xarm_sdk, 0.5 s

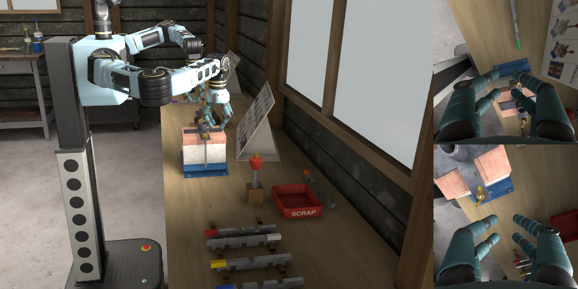R 460 -232 231, 0 1 -100, 93 -36 0, 23, tips 18 -20 131, 19 19 131, -19 19 131, -19 -19 131. L 401 77 252, 2 -1 -100, 97 -24 2, 18, tips 19 17 131, 19 -18 131, -19 -17 131, -19 17 131. Base. Camera 274 -1536 677, 13 92 -37, 99 -14 0
right.set_servo_cartesian([459.5, -232.0, 231.0, -179.9, -0.5, 69.1])
right.set_gripper_position(174)
right.move_thumb(18.1, -19.8, 131.1)
right.move_index(18.6, 19.3, 131.1)
right.move_middle(-18.6, 19.2, 131.2)
right.move_ring(-18.6, -19.1, 131.0)
left.set_servo_cartesian([401.4, 77.0, 251.7, 178.7, 0.1, 76.2])
left.set_gripper_position(139)
left.move_thumb(18.6, 16.9, 131.1)
left.move_index(18.6, -17.6, 130.9)
left.move_middle(-18.6, -16.6, 130.8)
left.move_ring(-18.6, 17.2, 130.9)
base.move(0.0, 0.0, 0.0)

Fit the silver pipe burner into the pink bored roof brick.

right.set_servo_cartesian([526.8, -347.8, 230.7, -180.0, 0.1, 122.1])
right.set_gripper_position(424)
right.move_thumb(18.1, -35.5, 131.0)
right.move_index(18.6, 36.1, 131.2)
right.move_middle(-18.6, 35.2, 131.2)
right.move_ring(-18.6, -35.8, 131.0)
left.set_servo_cartesian([366.8, 209.8, 291.9, 179.6, 0.1, 129.1])
left.set_gripper_position(136)
left.move_thumb(18.6, 16.2, 130.3)
left.move_index(18.6, -17.5, 131.0)
left.move_middle(-18.6, -16.5, 130.9)
left.move_ring(-18.6, 16.7, 130.8)
base.move(0.1, 0.3, 0.0)
